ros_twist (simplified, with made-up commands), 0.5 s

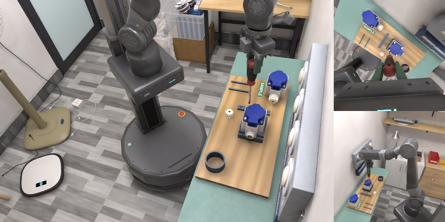R 520 183 1114, 0 0 -100, 98 -22 0, 31. Base. Camera 1000 -321 1750, -60 23 -77, 52 84 -15

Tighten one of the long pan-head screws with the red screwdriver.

twist: {linear: {x: -0.004, y: 0.003, z: 0.003}, angular: {x: 0.00, y: 0.01, z: 0.58}}
gripper: {position: 0.000}
cmd_vel: {linear: {x: 0.000, y: 0.000}, angular: {z: 0.000}}
